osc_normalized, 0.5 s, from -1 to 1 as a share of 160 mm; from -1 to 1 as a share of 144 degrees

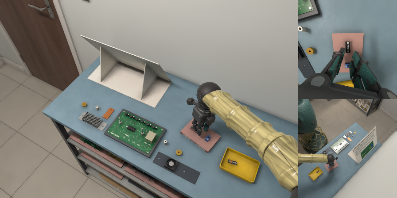R 715 -378 67, 0 -1 -100, 67 -74 0, 24. Base. Camera 129 -306 997, 59 15 -79, 22 -98 -3

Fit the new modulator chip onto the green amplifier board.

[0.089, 0.129, -0.044, 0.001, -0.001, 0.105, 0.57, 0.000, 0.000, 0.000]
